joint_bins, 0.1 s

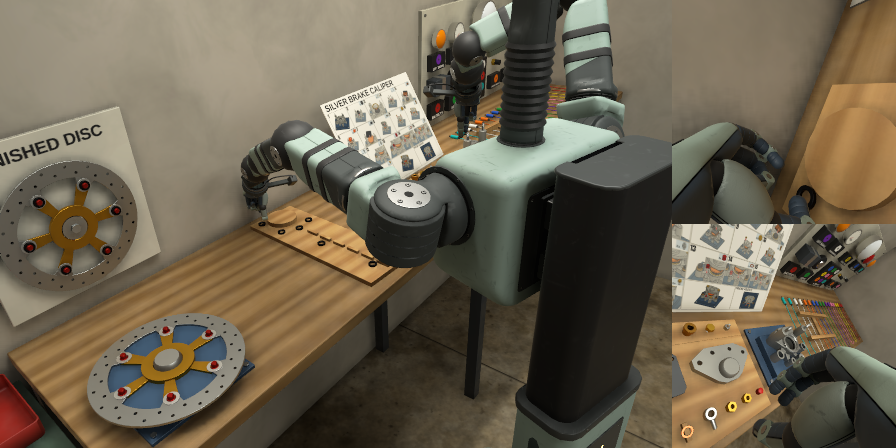R joints 159 25 29 122 68 -11 32, 454 -299 1071, 0 0 -100, 62 -79 0, 23, tips 13 21 104, 20 58 105, 5 57 105, -9 34 55. L joints 103 2 11 46 3 -22 -16, 720 158 884, -2 0 -100, -98 21 2, 19, tips 14 -17 91, 14 -61 92, 5 -37 62, -8 -34 55. Torso joints 724. Base. Camera -409 618 1511, 75 -45 -49, -55 -83 -8

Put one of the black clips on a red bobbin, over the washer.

128 128 128 128 128 128 128 74 128 128 128 128 128 128 128 128 128 128 128 128 128 129 128 128 128 128 128 62 128 128 128 128 128 128 128 128 128 128 128 128 128 128 128 128
